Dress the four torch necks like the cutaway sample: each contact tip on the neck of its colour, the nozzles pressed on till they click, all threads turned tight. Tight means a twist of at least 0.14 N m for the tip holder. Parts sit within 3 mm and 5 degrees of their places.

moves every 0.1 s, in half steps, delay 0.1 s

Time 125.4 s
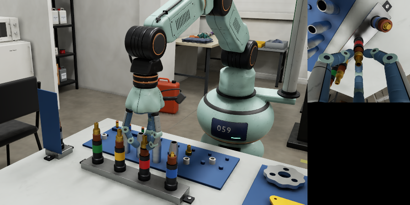C519 R498588425500600500475500403024t500480647i517510646m483510647e547499493

R500500500500382500500
R500500500500384500500
R500500500500384500500
R500500500500382500500
R500500500500382500500
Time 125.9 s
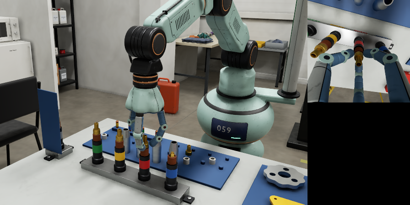C519 R498588425500600500576500435024t500480647i517510646m483510647e547499493

R500500500500382500500
R500500500500382500500t500505500i496498500m504497500
R500500500498384501500
R500500500498390501500t500505500m504497500
R500500500500432500500t500501500i501500500m502499500
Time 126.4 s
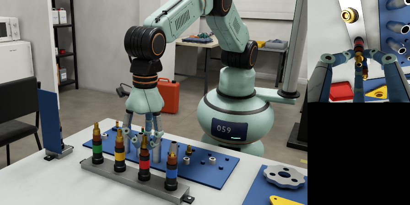C519 R498588425500600500592500540018t500483647i515509647m485508647e547499493

Rt500504498i495496497m506498497
R500500500500496500500t500508496i490494495m511495494
hold
Rm510496495
R500498500500510500500t500509496i490493495m512495494
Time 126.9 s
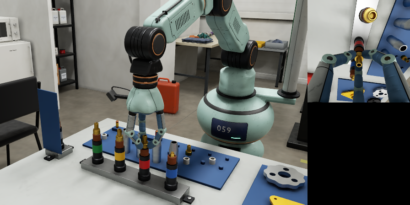C519 R498588425500600500575500566015t500485646i513508646m486507646e547499493

R500498500500550500500t500514493i483490490m518491489
R500498500500594500500t500515492i481489488m520489488
R501498502500614500500t500517491i479488486m521488486
R501498502500616500500t500519489i476487484m523486484
R500498500500618500500t500521487i474486481m525485481
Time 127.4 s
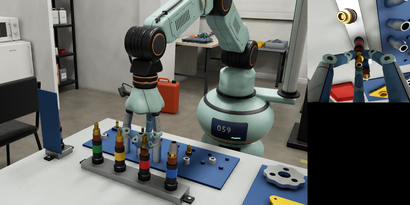C519 R498588425500600500599500512013t500486646i514507646m488507646e547499493

R500498500500618500500i473486480m526485480
R502498499500616500500t500521487
R502498499500618500500
R502498499500618500500
R502498499499616498500
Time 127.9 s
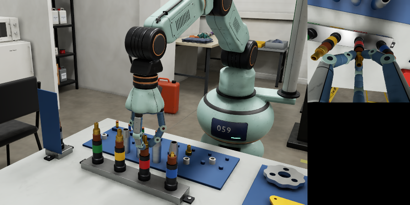C519 R497589425500600500554500416013t500486646i513507646m488507646e547499493

R502498499499618498500
R502498499500618500500
R502498499500616500500
R500498497500616500500
R500498497500618500500
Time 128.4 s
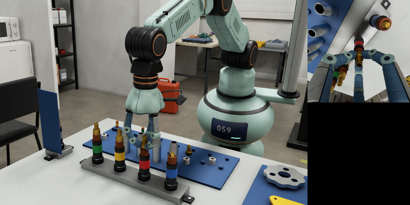C519 R498589425500600500449500414013t500486646i513507645m488507646e547499493

R500498497500618500500
R499498498498618501500
R499498498498616501500
R499498498500616500500
R499498498500618500500
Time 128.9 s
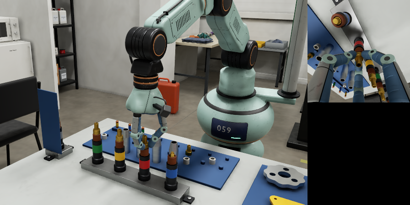C519 R498589425500600500400500508013t500486646i513507645m487507646e547499492

R499498498498618501500
R499498498498616501500
R500498500500618500500
R500498500500618500500
R500498500500618500500
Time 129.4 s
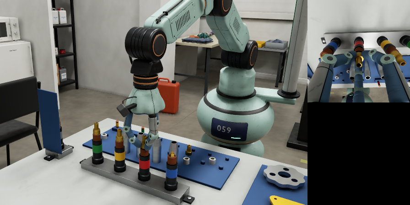C519 R498589425500600500464500593013t500486646i513508645m488507646e547499492

R500498500500610500500t500516491i479489487m521488486
R500498500500566500500t500506497i492496496m507496496
R500498500500514500500t500499500i501500500m499500500
R500498500500454500500t500497500i502501500m497501500
R500498500500408500500m498501500
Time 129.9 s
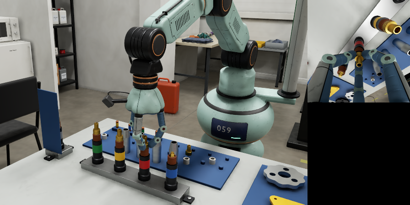C519 R498589425500600500535500594015t500485646i514508646m486508646e546499493

R500500500500390500500
R500500500500384500500
R500500500500384500500i501500500
R500500500500386500500
R500500500500388500500i499500500
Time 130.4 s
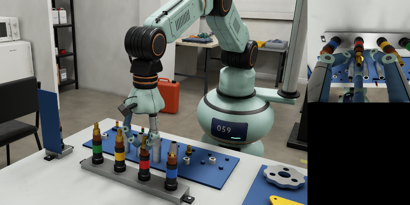C519 R498588425500600500440500580019t500483646i515509646m484509646e546499492

R500500500500386500500i499500500
R500500500500386500500
R500500500500388500500
R500500500499386498500
R500500500499384498500
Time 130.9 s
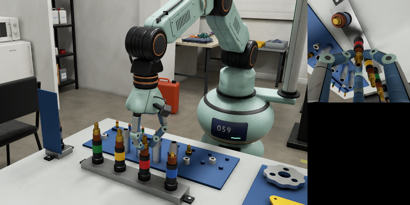C519 R498588425500600500401500486019t500483646i515509646m484509646e547499492

R498500501500386500500
R500500500501386502500
R500500500500386500500
R500500500500384500500
R500500500500386500500
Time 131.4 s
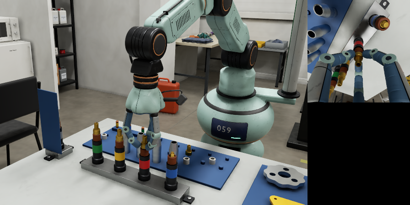C519 R498588425500600500467500406019t500483646i515509646m484509646e547499493

R500500500500388500500t500498501i497498501m504498501
R500500500500384500500
R500500500500392500500i497498500m504498500
R500500500500434500500t500505498i495496497m506497496
Rt500514494i484490490m516491489
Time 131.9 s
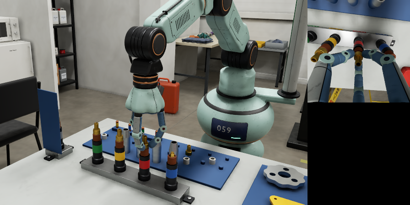C519 R498588425500600500566500425018t500481647i514509647m486508648e547499493

Rt500521489i475485482m525486481
Rt500521488i473484479m527485480
hold
Rm527486480
hold
R498496501
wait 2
R500496500500540500500
R500496500500582500500
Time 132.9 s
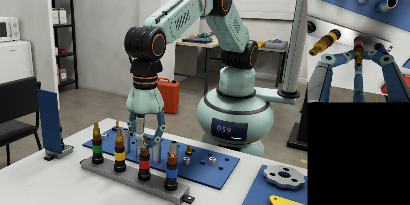C519 R498589425500600500573500432013t500485645i511508646m488506646e546499493

R498496501500596500500
R498496501500596500500
R500496500500598500500
R501496502500598500500
R501496502500598500500
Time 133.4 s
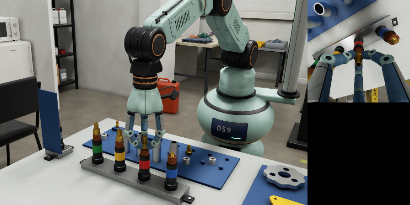C519 R498589425500600500496500400013t500485645i512508646m488507646e546499493

R500496500500596500500
R500496500500598500500
R501496502500598500500
R500496500500596500500
R500496500500596500500
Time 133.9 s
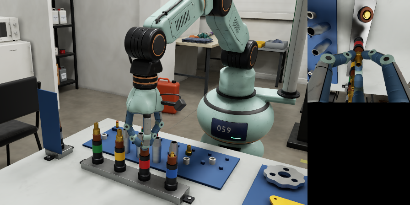C519 R497589425500600500417500444013t500485645i512508646m488507646e547499493

R502496499500598500500
R502496499500600500500
R502496499500598500500
R502496499498592501500
R502496499498566501500
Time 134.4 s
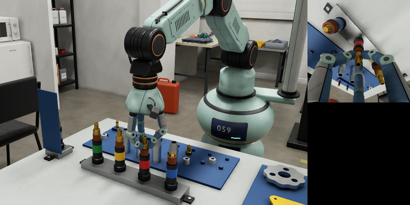C519 R498589425500600501406500533013t500485645i512507646m488507646e546499492

R502496499500540500500
R499496498500530500500i472487480m525483481
R499496498500526500500i471489479m524482481
R500496497500526500500
R499498498500526500500
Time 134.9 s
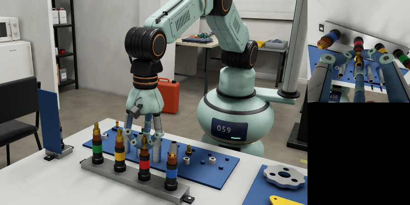C519 R498589425500600500428500570013t500485645i513505646m490510646e547499493

R500498500500518500500i471491480m523479480
R501496502500512500500t500517491i474493484m520479483
R503496500500510500500t500514493i477496487m516480486
R503496500500508500500t500516491i474494485m518479484
R502498499498508501500t500519489i474490482m521477481
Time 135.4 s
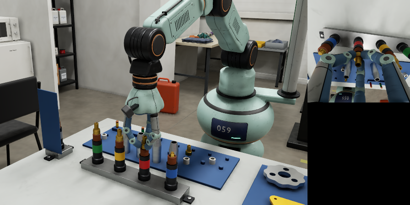C519 R497589425500600500441500580013t500485645i511508645m490511646e546499492

R502498499500510500500t500520488i474488481m522477480
R503498500500518500500m522476480
R502498499500522500500i475488482
R503498500500518500500m521475479
R500500500500492500500
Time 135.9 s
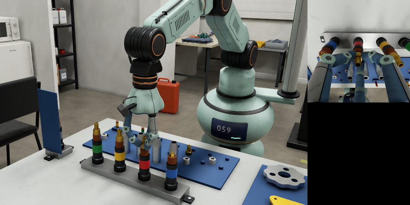C519 R497589425500600500452500588012t500485645i510508645m490510646e546499493

hold
hold
Rt500521488i476489483m521475479
hold
R503500500500504500500
R503500500500510500500m520474480
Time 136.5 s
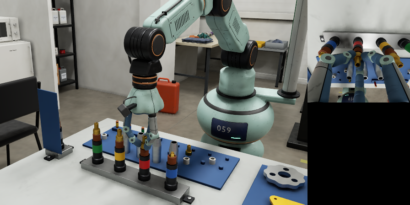C519 R497589425500600500449500586012t500484645i509508645m489509646e546499493

R502500499500514500500
R502500499500516500500
R502500499500514500500t500522487i477489484m520474479
hold
hold
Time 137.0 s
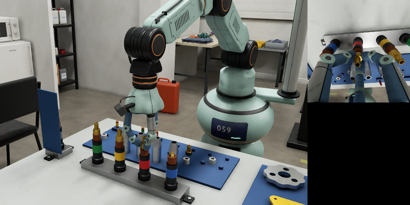C519 R497589425500600500458500591012t500484645i510508645m489509646e546499493

Rt500517490i481492488m518478483
Rt500507497i492497496m507492495
Rt500499500i501500500m499500500
Rt500497500i502502500m497501500
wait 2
R501498502t500501500
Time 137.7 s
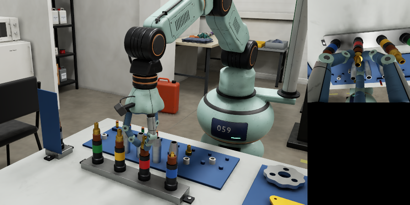C519 R497589425500600500459500591019t500481646i512509645m487512646e546499493

R501484502
R500466500500498500500t500501501i504500501m498497500
R500436500500482500500t500501500i499497500m502495499
R500410500500462500500t500505498i494494497m508493496
R500396500500448500500t500500501i501500501m499500501
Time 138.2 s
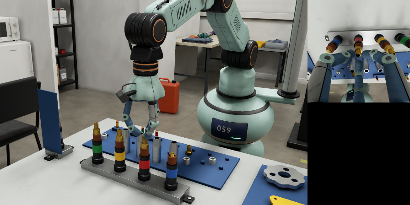C519 R498578425500600500450500587017t500483646i514508645m486508646e547497494

R501402502502442499500
R508430509502440499500
R515462519500436500500t500499500
R533500540500430500500
R551530559500426500500
